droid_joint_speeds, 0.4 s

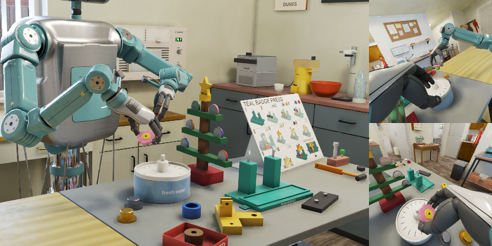R joints 31 25 -11 111 51 -90 37, 487 -157 192, -18 54 -82, 98 10 -15, 48, tips 16 15 124, 22 77 125, 4 78 125. L joints 47 51 -61 131 50 -38 40, 382 32 207, -3 -54 -84, -73 59 -35, 33, tips 16 -23 124, 22 -71 125, 4 -71 125. Torso joints 344. Base. Camera 1276 -1241 488, -51 84 -19, 85 53 3

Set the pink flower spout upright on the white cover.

[0.20, -0.04, -0.46, 0.03, -0.43, 0.02, -0.20, 0.66, 0.000, 0.000, 0.000, 0.000, 0.000, 0.000, 0.000, 0.000, 0.000, 0.00, 0.00, 0.00, 0.00, 0.00, 0.00, 0.00, 0.66, 0.000, 0.000, 0.000, 0.000, 0.000, 0.000, 0.000, 0.000, 0.000, 0.000, 0.000, 0.000, 0.000]
